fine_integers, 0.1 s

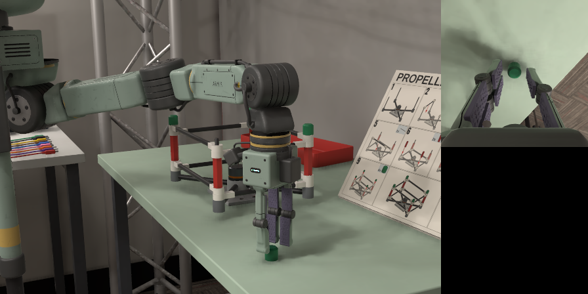R 371 -671 38, 0 0 -100, -96 -29 0, 36. Base. Camera -239 -1395 389, 57 80 -21, 81 -58 -3
37080,-67075,3760,-25244,18690,20,3613,0,0,0

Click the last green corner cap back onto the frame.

36988,-67035,2260,-25241,18699,29,17,0,-1,-1
